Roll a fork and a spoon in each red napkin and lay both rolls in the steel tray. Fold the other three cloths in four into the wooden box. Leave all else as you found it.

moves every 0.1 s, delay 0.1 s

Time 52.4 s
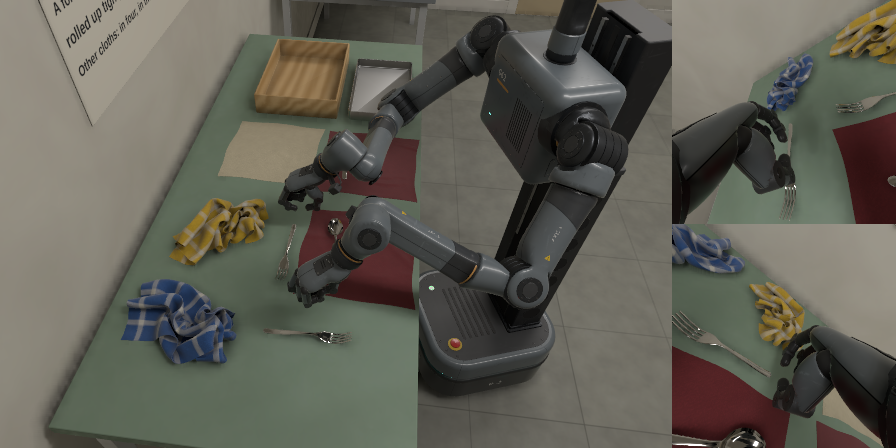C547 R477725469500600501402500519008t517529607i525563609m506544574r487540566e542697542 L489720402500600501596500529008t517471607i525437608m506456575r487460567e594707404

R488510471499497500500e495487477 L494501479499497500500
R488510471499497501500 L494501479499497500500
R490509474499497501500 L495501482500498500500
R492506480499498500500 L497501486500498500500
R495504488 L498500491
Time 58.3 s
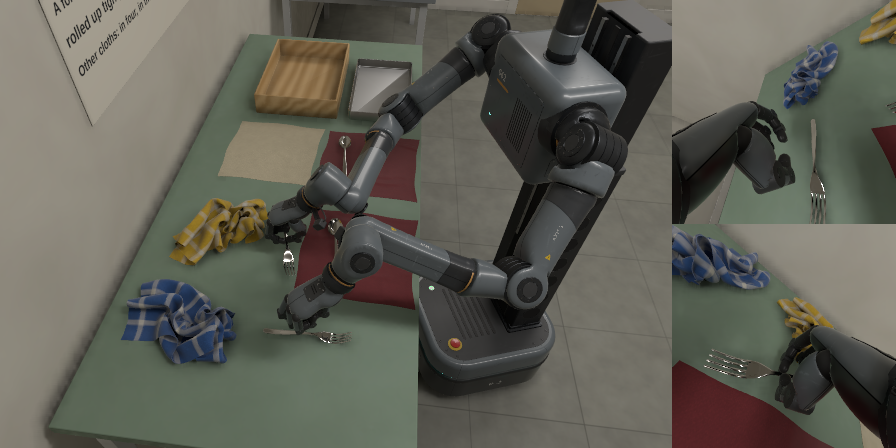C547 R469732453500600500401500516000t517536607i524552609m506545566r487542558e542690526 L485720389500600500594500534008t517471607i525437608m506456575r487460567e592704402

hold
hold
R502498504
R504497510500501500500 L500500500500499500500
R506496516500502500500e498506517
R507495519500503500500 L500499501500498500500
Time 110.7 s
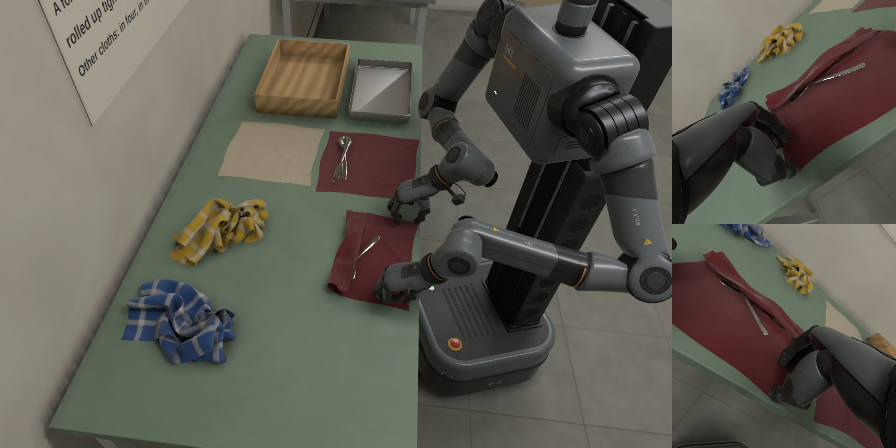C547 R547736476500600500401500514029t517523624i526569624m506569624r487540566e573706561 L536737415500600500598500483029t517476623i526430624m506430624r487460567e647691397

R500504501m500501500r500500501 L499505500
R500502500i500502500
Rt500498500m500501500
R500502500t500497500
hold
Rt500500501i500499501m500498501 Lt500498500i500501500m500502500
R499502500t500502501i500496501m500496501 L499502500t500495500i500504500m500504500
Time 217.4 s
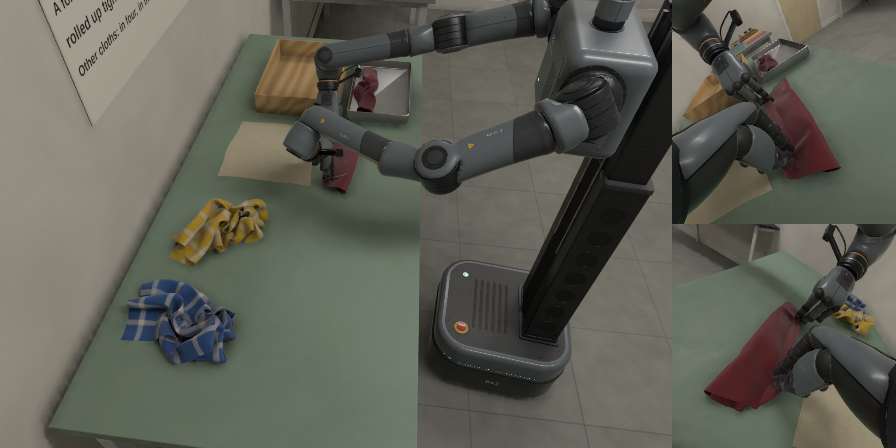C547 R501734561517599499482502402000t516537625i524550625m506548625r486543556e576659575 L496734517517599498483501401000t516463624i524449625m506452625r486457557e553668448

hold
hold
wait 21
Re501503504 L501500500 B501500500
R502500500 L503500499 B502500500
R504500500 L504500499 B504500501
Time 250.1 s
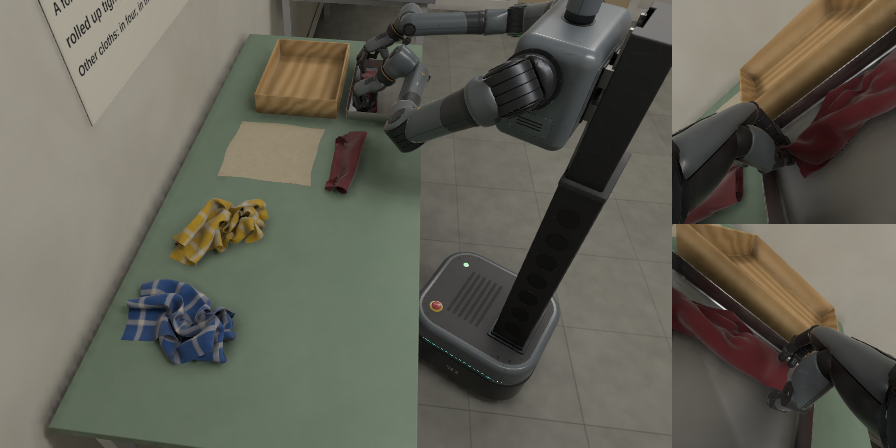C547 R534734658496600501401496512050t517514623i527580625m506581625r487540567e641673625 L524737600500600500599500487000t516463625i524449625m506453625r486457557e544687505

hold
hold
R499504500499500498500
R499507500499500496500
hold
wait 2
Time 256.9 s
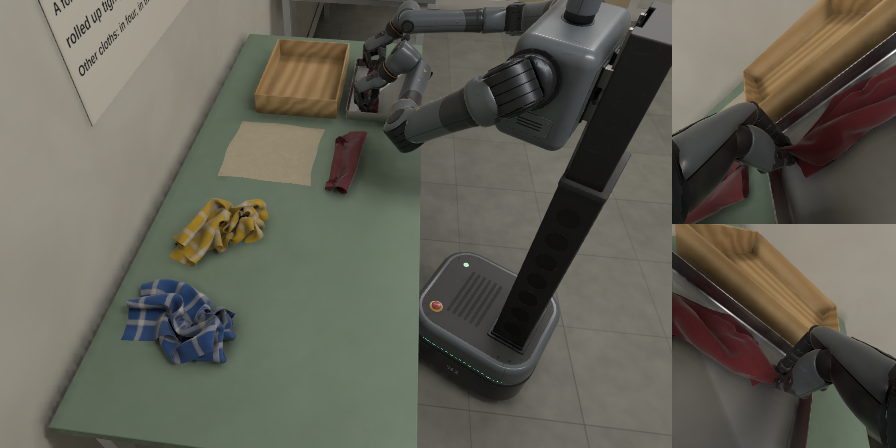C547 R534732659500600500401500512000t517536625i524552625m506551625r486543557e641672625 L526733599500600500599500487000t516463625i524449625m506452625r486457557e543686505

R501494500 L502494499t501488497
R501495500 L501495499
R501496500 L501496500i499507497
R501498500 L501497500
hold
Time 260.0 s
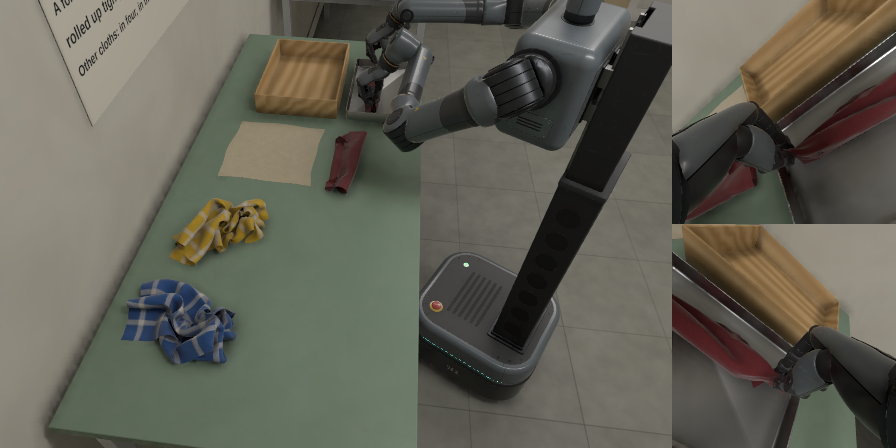C547 R538726659512599499401512512000t517536625i524552625m506550625r486543557e639667627 L529726598512599498598488486000t516463625i524449625m506452625r487459560e543686505

R504494499499500494500 L504494499499500495500e498496501
R503493499499500494500 L504494499499500495500e496495500
R504494500499500494500 L504494499499500494500e495494500
R504494500499500494500 L504493499499500494500e494494500
R504493500500500495500 L504493499500500494500e494494500
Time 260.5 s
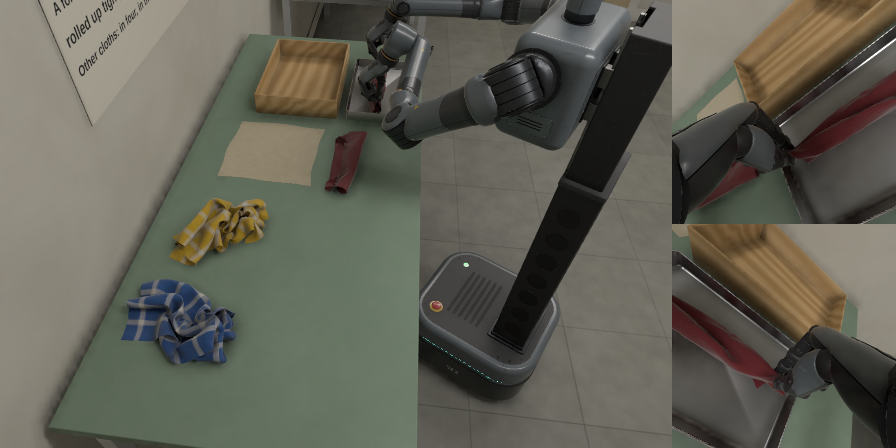C547 R541723659524597497404524512000t517536625i524552625m506550625r486543557e635663628 L532723598524597497596476487000t516463625i524449625m506452625r487459560e541683506

R504494499500500494500 L505494499499500494500
R504493500499500494500 L505494499499500494500m500503498
R503495500499500495500 L503495499499500496500
R502497500 L502497499499500497500
R501498499500500498500 L501498500500500498500
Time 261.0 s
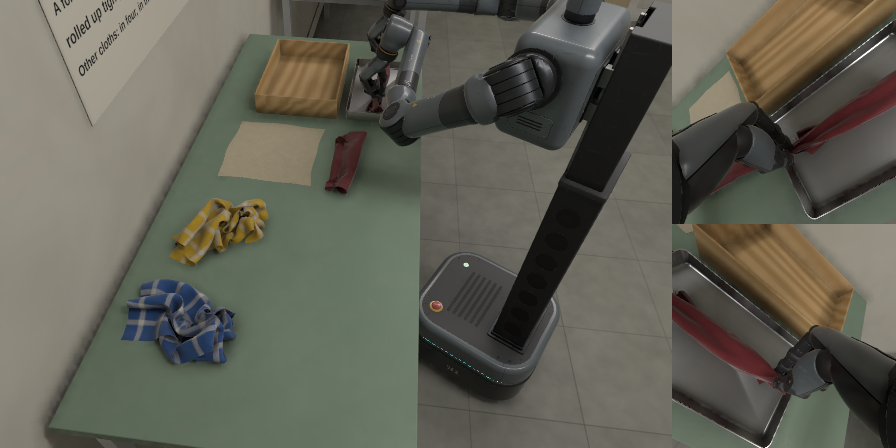C547 R543720659533594496406533512000t517536625i524552625m506550625r486543557e633661628 L535720597532595496594467487000t516463625i524449625m506452625r487459560e541682506

R501499500500500499500 L501499500
hold
hold
hold
R500502499500500501500 L499500500500500501500
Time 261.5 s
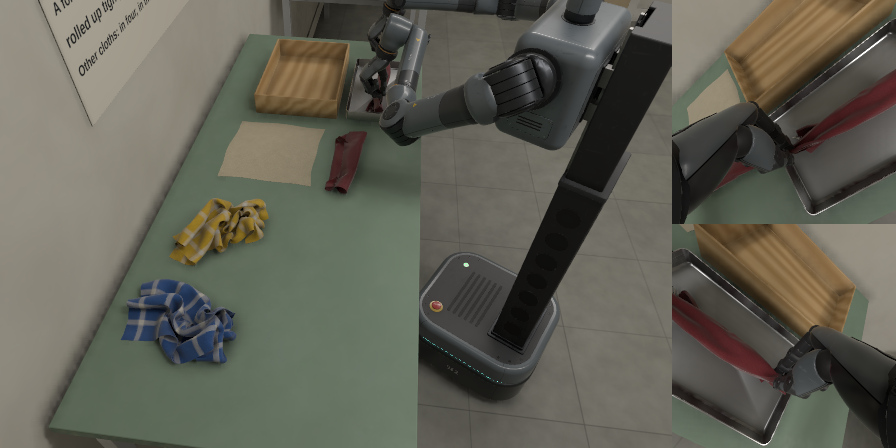C547 R543719659534594496407534511000t517536625i524552625m506550625r486543557e632661628 L535719598534594496593466487000t516463625i524449625m506452625r487459560e541682506

R499504499500500502500 L497501500
R499506500500500504500 L495502500500500502500
R498507500501500505500 L494502501500500502500
R498507500501500505500 L494503501501500503500
R498507500501500505500 L494503501501500503500
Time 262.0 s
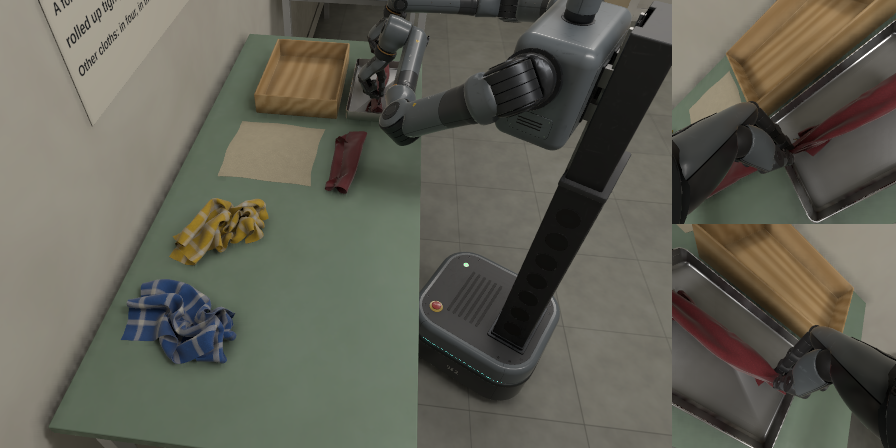C547 R542722659529596496405530512000t517536625i524552625m506550625r486543557e634663628 L533720598532595495594468487000t516463625i524449625m506452625r487459560e540682506

R499508500501500505500 L494503500500500502500
R499509499500500505500 L494502501500500502500
R498508500500500505500 L494503501501500503500
R498508500501500505500 L494503501501500503500
R497508499501500505500 L494504500500500503500
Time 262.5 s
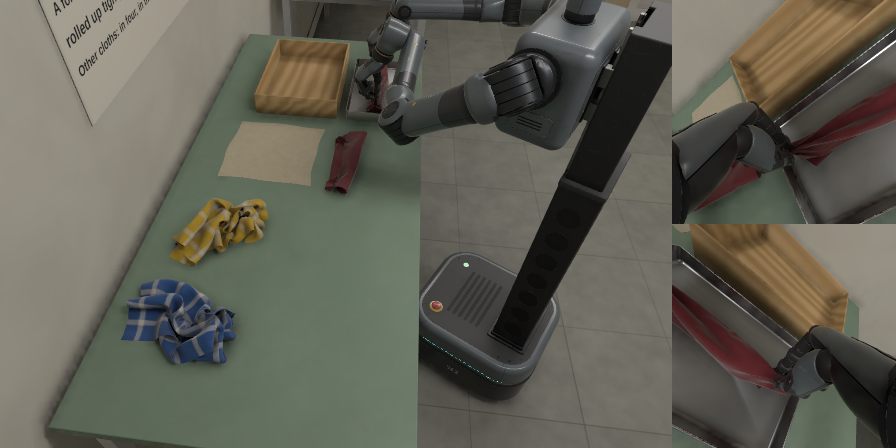C547 R541727659520598498403520512000t517536625i524552625m506550625r486543557e638667627 L529722598526596497595473487000t516463625i524449625m506452625r487459560e540682506

R497507500501500505500 L494505501500500503500
R496507500501500506500 L494506502501500502500
R496506500501500506500 L494506502501500502500
R496506499500500505500 L494506501500500503500
R496506499500500505500 L494505501501500503500
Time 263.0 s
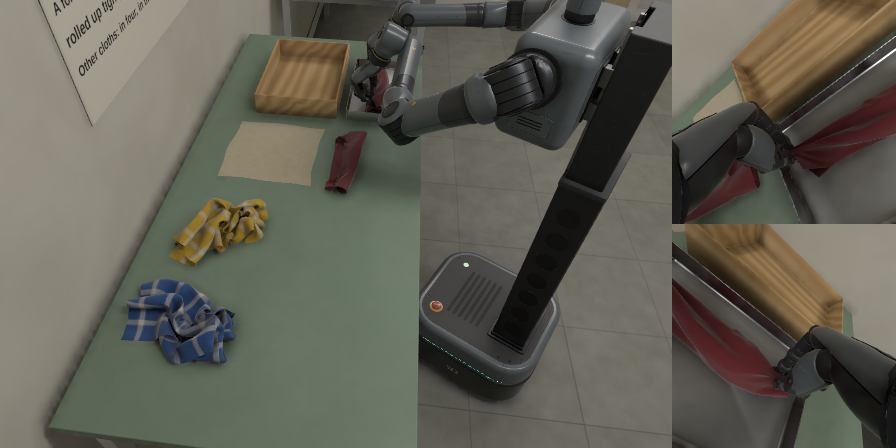C547 R539731659510600499401510512000t517536625i524552625m506550625r486543557e641670626 L526725599522597497597478487000t516463625i524449625m506452625r487459560e540682506

R496506500501500506500 L494506501501500503500
R497506500501500505500 L495506501
R497505499501500504500 L496505501500500502500
R498503499500500503500 L497503501
R499502499500500502500
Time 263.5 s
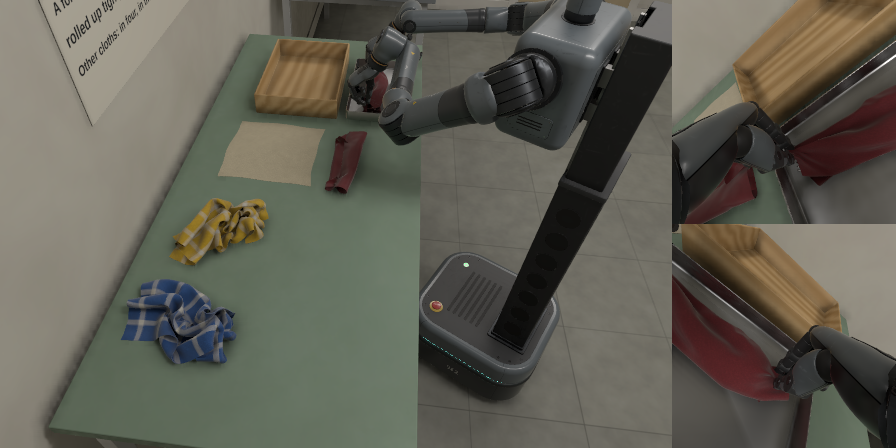C547 R536734659501600500401501512000t517536625i524552625m506550625r486543557e642672625 L523728600518598497597482486000t516463625i524449625m506452625r487459560e540682506

hold
L500500500
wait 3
Rt502516495i499491497m500493497 Lt501491498i500505499m500502499r500500501
Rt501508497i500500499m500501498r500498503 Lt501497499i500498500m500496500r500501503
Rt500496499i501510500m500512500r500499505 Lt501505499i501489501m500487500r500501505
Rt500490499i501515500m500516499r500497507 Lt501508499i501486501m500484500r500501505
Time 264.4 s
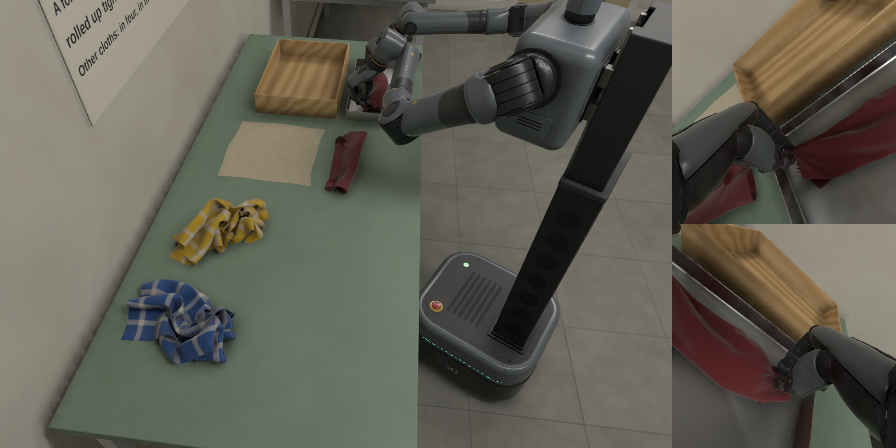C547 R536734658500600500401500512000t517536624i524552625m506551625r486542557e642673625 L523729600518598497597482486000t516463625i524450625m506451625r487459561e540682506

Rt500488499i502516498m500515500r500498507 Lt500509499i501487499r500500504
Rt500492500i501509499m500507500r500499505 Lt500505500m500494500
Rt500497500 Li500497499
hold
Ri500499500
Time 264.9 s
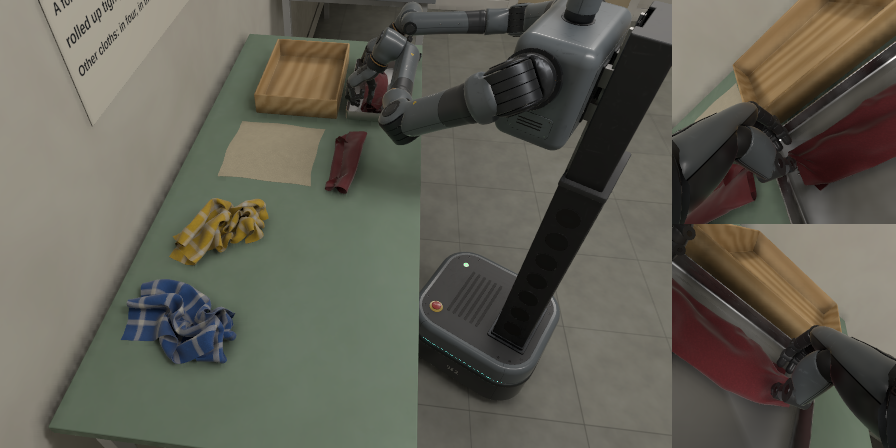C547 R536734658500600500401500512026t517526623i525568624m506568624r487540566e642673625 L523729600518598497597482486020t517472624i525435625m506435625r487460567e540682506

hold
hold
R500497502 L500498497500500501500
R500495503 L500497495
R501492505 L500495493501500502500
R501489505 L500493491501500502500
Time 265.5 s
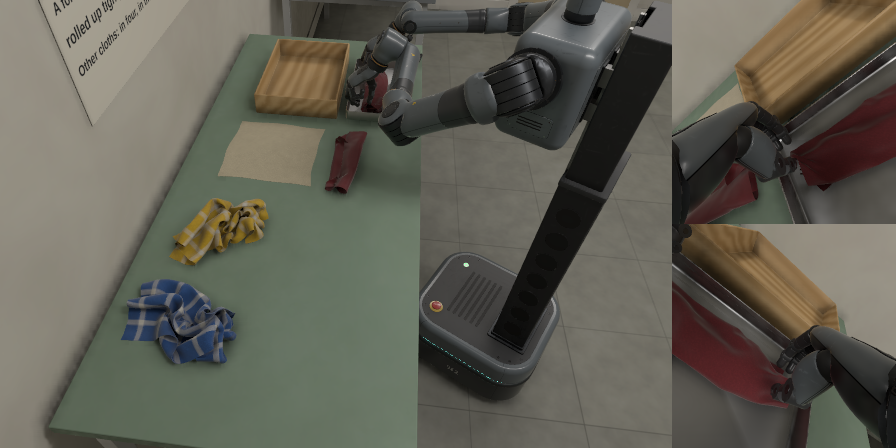C547 R536733659500600500401500512025t517526623i525567624m506568624r487540567e642672625 L523728599516599498598484486020t517472624i525435624m506435625r487460567e539682504

R500486505500500499500e499490505 L502492491500500502500
R499484504500500498500 L504490493500500502500
R498482502500500497500 L507487495500500502500
R497480500499500497500 L509485497500500502500e497497499
R496478499499500496500 L510485497500500503500e497496501
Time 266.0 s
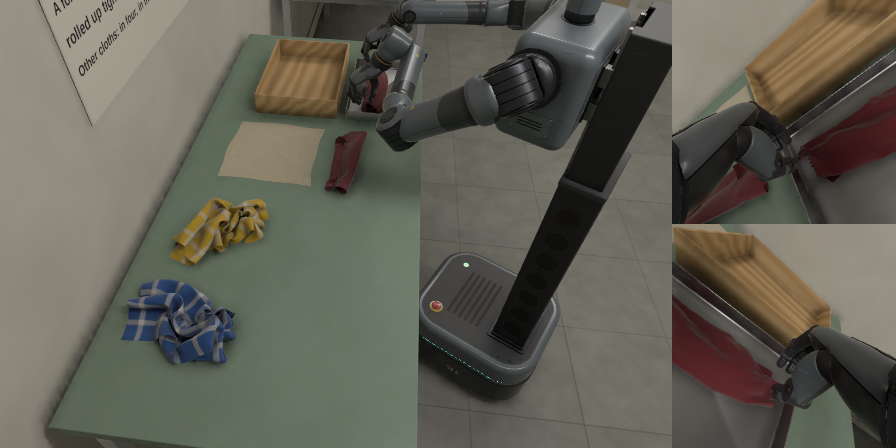C547 R536724661503600500401503512025t517526623i525567624m506568624r487540567e641667628 L525722595512599499598488486020t517472624i525435624m506435625r487460567e538683501

R497479499499500496500 L510485497
R498484499500500497500 L508488498500500501500
R498488500500500498500 L506491499500500501500
R499494500
L501499499
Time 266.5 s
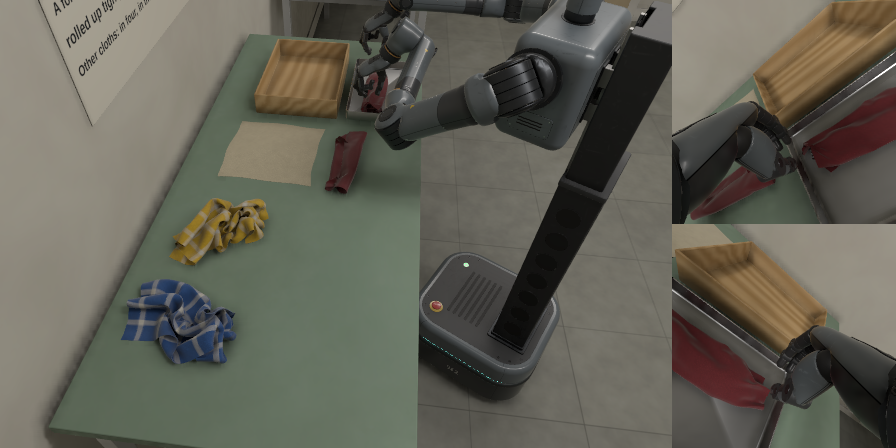C547 R534716661508600499401508512025t517526623i525567624m506568624r487540567e638663628 L529716594509600499599491486020t517472624i525435624m506435625r487460567e538682502

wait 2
Ri500501500
Rt500496501i501506502m500502501r500500501
Rt500485502i501516502m500512502r500499513
Rt500473501i503528501m500522503r500511539
Rt500469498i503528498m500533500r497547552
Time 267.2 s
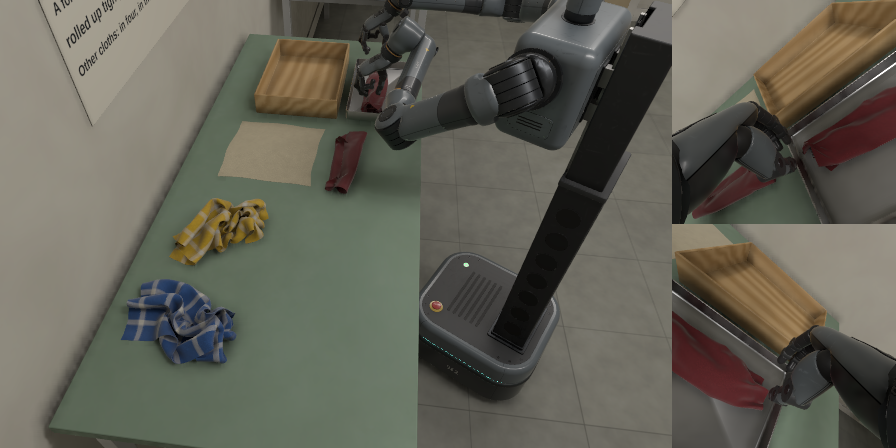C547 R534716661508600499401508512055t517511625i527585627m506580627r487539585e638663628 L529716594509600499599491486020t517472624i525435624m506435625r487460567e538682502

Rt500476496r495564537
Ri501510497m500516497r496546514
Rr498521499
Rr499510498
hold
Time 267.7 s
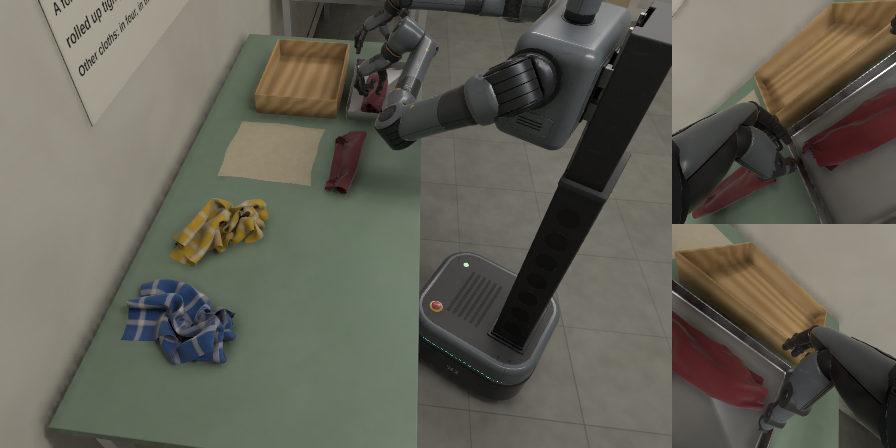C547 R534716661508600499401508512096t516487622i529606623m506607625r482603622e638663628 L529716594509600499599491486020t517472624i525435624m506435625r487460567e538682502

R500500498t500511502i499492501m500496500r500498499 L500499498
R500501491500501500500t500517502i499486501m500490500r501490500 L498497493500500501500
R500502483500502501500t500517501i499485501m500488500r501489500 L495496486
R500503474501503502500t500513500i499487500m500488500r501489500 L492494479500501501500
R500504467501504502500t500506500i499494500m500488500r501489500 L490492473500501502500
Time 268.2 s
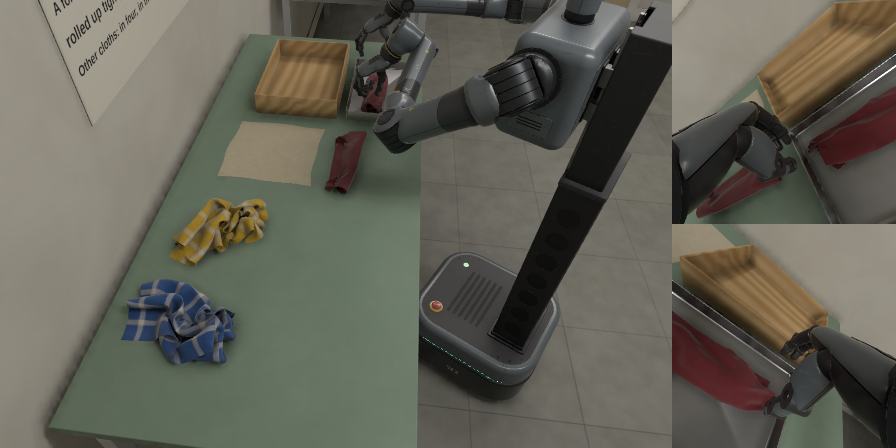C547 R534717654507600499401507515068t517506623i527588625m506594625r483593621e641665628 L527714588507600499599492486020t517472624i525435624m506435625r487460567e536683496

R499504464500505503500t500504500i500495500m500489500r501490500 L490492471500500502500
R499505465500505503500t500506500i500498500m500501500 L490492472500500502500e491500473
R500507466500504502500t500501500i500499500m500501500r500500499 L489492472500501502500e491498473
R500509469500504502500t500501500i500499500m500499500r500499500 L489493471500501502500e493499471
R500512474500504502500t500505500i500496500m500495500 L488494470500501502500e495499470
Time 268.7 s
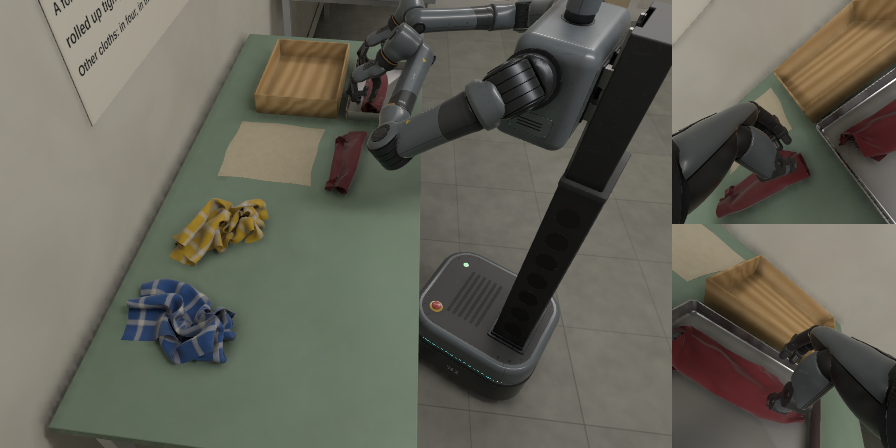C547 R534720636502600500403502523058t517511623i527584625m506587625r484584621e647671626 L521710573504600500599497484020t517472624i525435624m506435625r487460567e532683481

R500516478500503501500t500499500i500499500m500499500r500499500 L487496469500501502500e496498468
R500520482500503501500t500498500m500498500 L486497469e497496467
R500520485500503501500m500498500 L487498471500500501500
R500516488 L489498476500500502500
R500512492501501500500 L493499483
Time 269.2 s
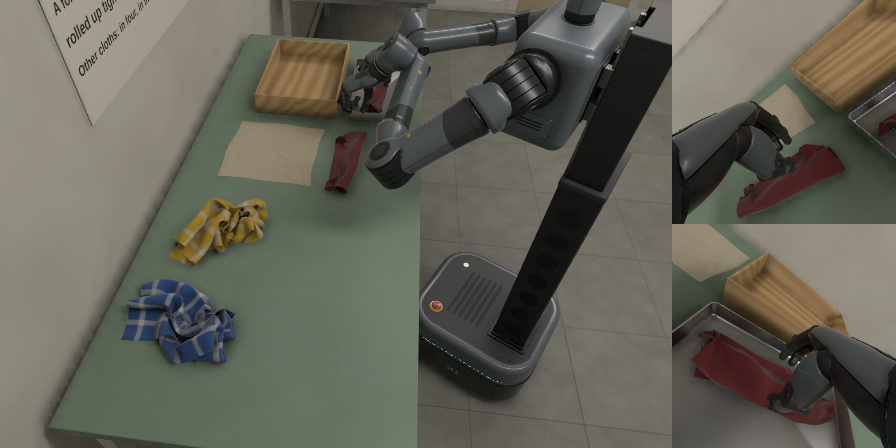C547 R534728627500600499404501528056t517511623i527583625m506584625r484583621e647677623 L514708558501600500599499483020t517472624i525435624m506435625r487460567e531682467

L496499492
L499500498
hold
R501500500
R501501500
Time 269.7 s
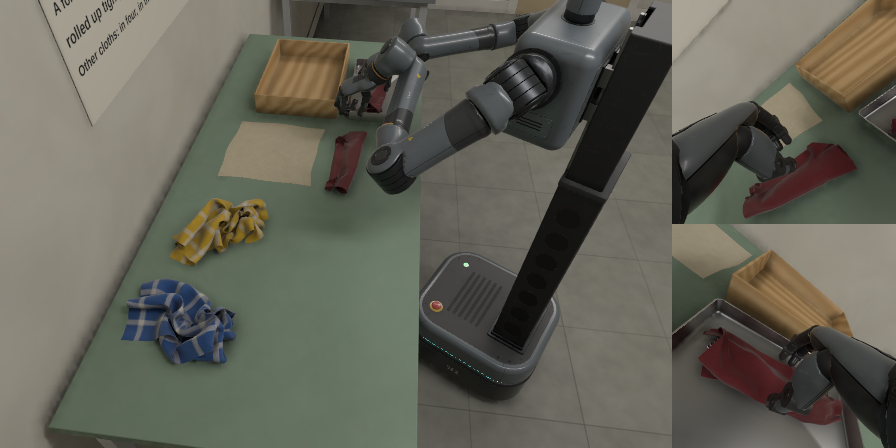C547 R534731626500600500404500529056t517510623i527583625m506583625r484583621e647679622 L513708555500600500599500483020t517472624i525435624m506435625r487460567e531681462

R500504500 L500500500500501500500
R499506500
R499507500
R499507500
hold
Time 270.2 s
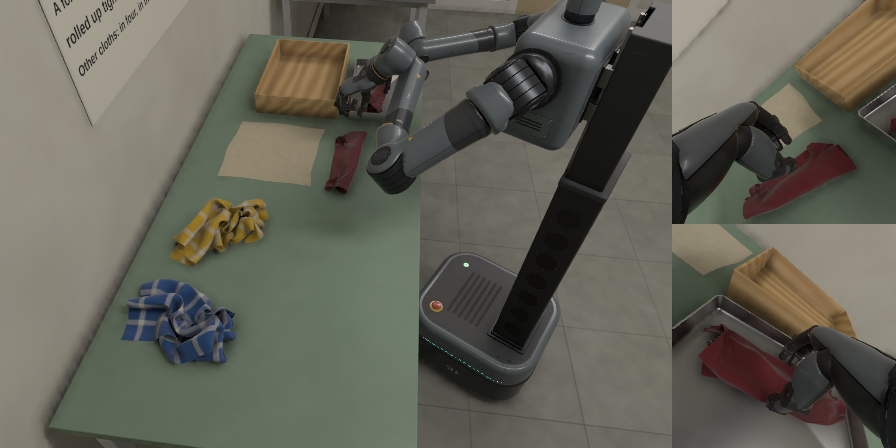C547 R534733626500600500404500529056t517510623i527583625m506583625r484583621e647680621 L513708555500600500598500483020t517472624i525435624m506435625r487460567e531681462

hold
hold
R500503500
R500506500
R500507500
R500506500
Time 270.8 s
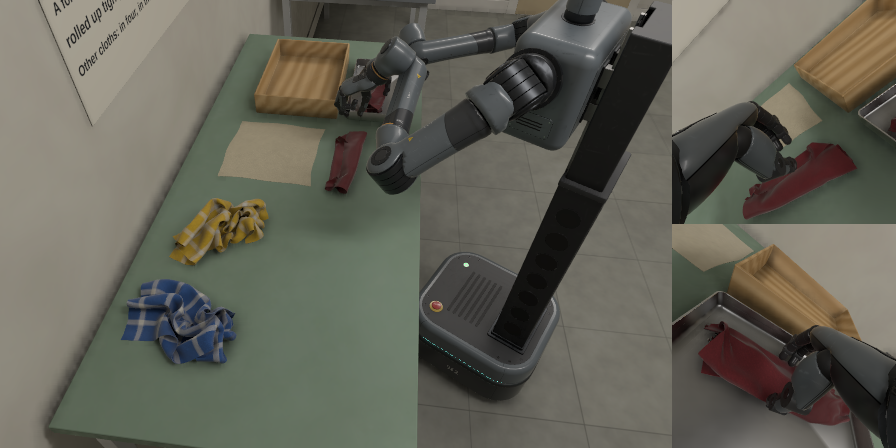C547 R534736626500600500404500529056t517510623i527583625m506583625r484583621e647681620 L513708555500600500598500483020t517472624i525435624m506435625r487460567e531681462

R500504500
hold
hold
Rt500505500i500495500m500495500r500495500
hold
Rt500505500i500495500m500495500r500495500
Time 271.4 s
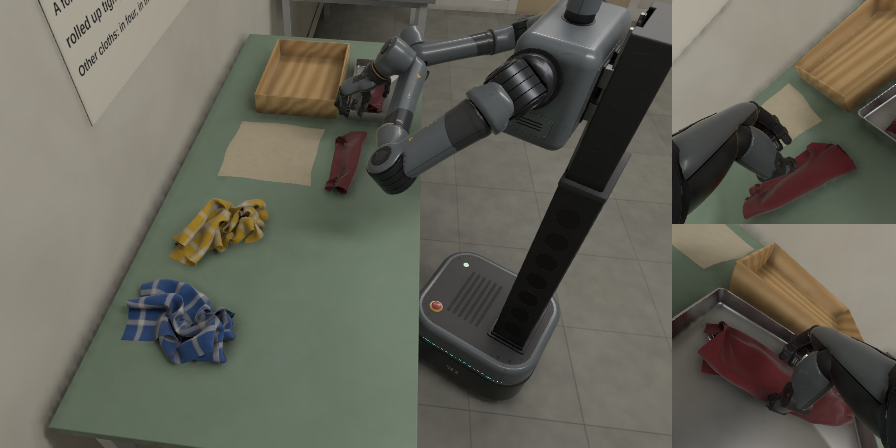C547 R533737626500600501404500529051t517513624i527580625m506580624r484581621e647681620 L513708555500600500598500483020t517472624i525435624m506435625r487460567e531681462

Rt500504500i500495500m500495500r500495500
Rt500504500i500495500r500495500
Rt500504500i500495500m500496500r500495500
Rt500504500i500495500m500496500r500495500
Rt500504500i500495500m500496501r500495500
